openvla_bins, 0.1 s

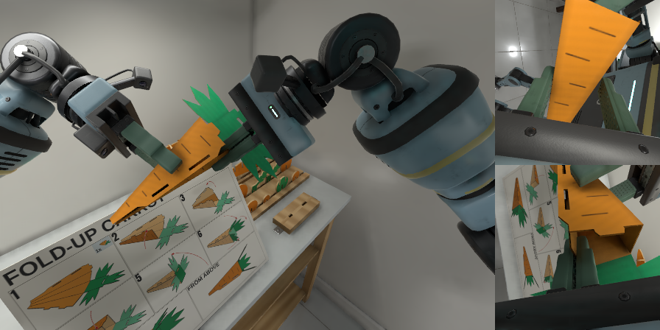R -40 -7 338, -74 55 39, -56 -82 9, 1. L -100 4 315, 78 62 -1, 20 -27 -94, 50. Base. Camera 1352, 0 -81 -59

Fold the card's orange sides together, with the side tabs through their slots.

128 128 128 128 128 128 0 127 128 128 128 128 128 92 128 128 128
